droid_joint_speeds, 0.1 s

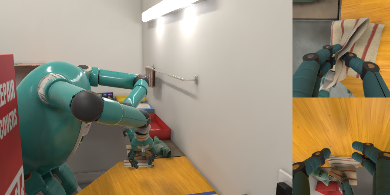R joints 80 82 -75 123 -90 51 49, 408 -187 785, 2 39 -92, -99 -12 -8, 40, tips 0 -29 146, 12 28 147, -12 28 146. L joints 105 28 -93 113 -111 92 31, 380 23 761, 23 25 -94, 20 -96 -21, 0, tips 0 5 147, 12 -7 148, -12 -5 147. Torso joints 411. Base. Camera 410 -1317 1276, 1 98 -18, 100 -1 0

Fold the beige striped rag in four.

[0.00, 0.00, 0.00, 0.00, 0.00, 0.00, -0.01, 0.68, 0.000, 0.000, 0.000, 0.000, 0.000, 0.000, 0.000, 0.000, 0.000, 0.04, -0.27, -0.03, -0.33, 0.14, 0.14, -0.10, 1.00, 0.000, 0.000, 0.000, 0.000, 0.000, 0.000, 0.000, 0.000, 0.000, 0.000, 0.000, 0.000, 0.00]
